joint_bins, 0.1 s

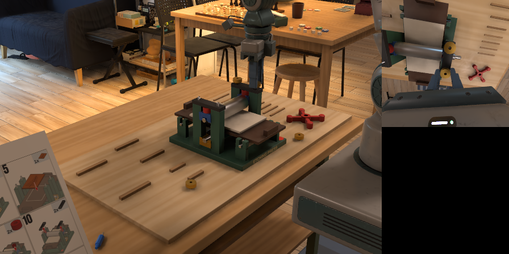R joints 30 20 22 118 -10 44 164, 472 -82 175, -1 0 -100, 24 -97 -1, 25. Torso joints 543. Base. Camera -227 935 615, 61 -67 -42, -74 -67 -2

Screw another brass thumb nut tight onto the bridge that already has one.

128 128 128 128 128 128 128 1 128 128 128 128
